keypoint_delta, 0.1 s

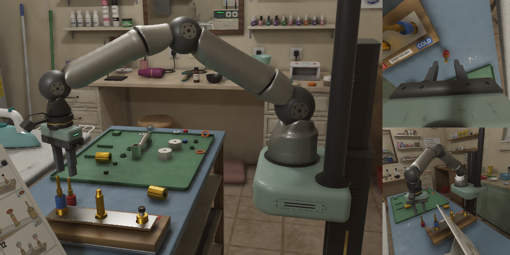R -340 432 970, 0 100 0, -82 0 57, 39. Base. Camera 538, -1 32 95, 100 3 0

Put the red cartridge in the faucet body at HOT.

R500507500 B500500500
